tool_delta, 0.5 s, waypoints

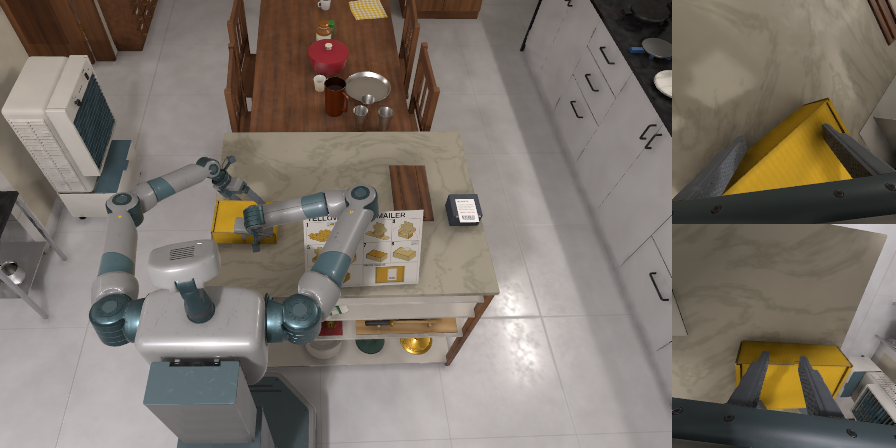R -259 1510 998, -17 92 34, -98 -18 -2, 45. L -282 1577 1193, 54 84 -1, 76 -50 -41, 116. Base. Camera 1637, 3 82 57, 100 -3 0

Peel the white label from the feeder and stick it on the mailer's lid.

R499500501500501500500 L511508480502500500499 B500500500
